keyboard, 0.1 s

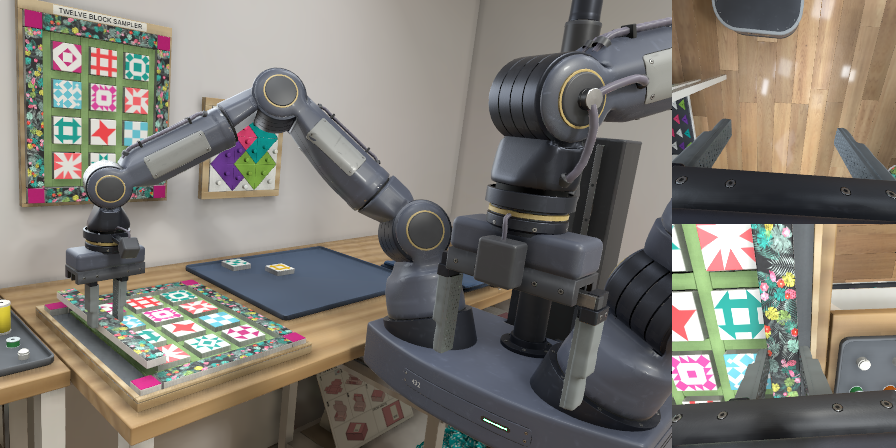R -351 357 828, -2 100 3, -66 1 -75, 31. L 163 193 424, 0 100 0, 70 0 -71, 110. Base. Camera 421, 2 19 98, 100 -9 0

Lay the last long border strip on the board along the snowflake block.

R> a3 f2 s3 e1 x6
